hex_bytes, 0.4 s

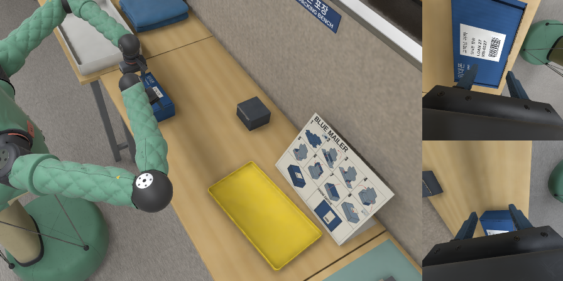R -221 1221 1075, 29 94 18, -81 34 -49, 70. L -326 1262 1301, -1 100 -1, -86 -1 -51, 63. Base. Camera 1421, 1 79 61, 100 -1 0

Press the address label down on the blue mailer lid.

7F17FB8038008008005E13897FF6BD80080080044E8008007FD
